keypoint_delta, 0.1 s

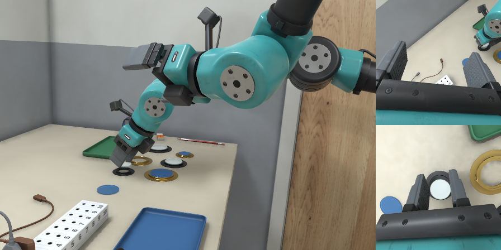R -157 293 845, -49 85 20, 39 0 92, 34. L -58 55 586, -77 13 62, 57 58 59, 94. Camera 333, 1 23 97, 100 -6 0

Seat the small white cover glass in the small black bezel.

R499504499502499505499499497 L500500500
